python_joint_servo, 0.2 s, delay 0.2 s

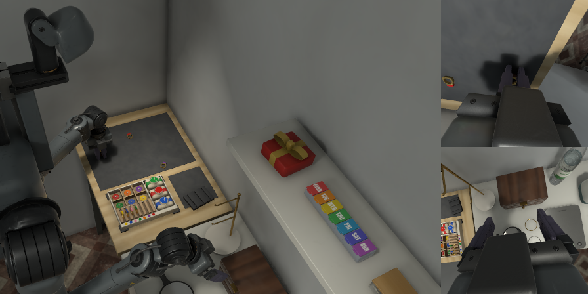R joints -7 -5 6 138 2 -95 -10, 441 -270 283, 59 0 -81, 0 -100 0, 94. L joints -4 -5 40 99 -14 -93 -112, 327 454 16, 0 0 -100, -100 -6 0, 14. Torso joints 538. Base. Camera 86 -762 1382, 38 57 -73, 88 -46 10
right.servo_j([-0.122, -0.092, 0.101, 2.416, 0.036, -1.665, -0.173])
right.gripper.move(0.094)
left.servo_j([-0.075, -0.081, 0.693, 1.726, -0.251, -1.621, -1.953])
left.gripper.move(0.014)
torso.move(0.538)
base.move(0.000, 0.000, 0.000)

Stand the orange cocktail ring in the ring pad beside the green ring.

right.servo_j([-0.122, -0.092, 0.102, 2.417, 0.036, -1.665, -0.174])
left.servo_j([-0.079, -0.083, 0.638, 1.850, -0.202, -1.764, -1.828])
left.gripper.move(0.010)
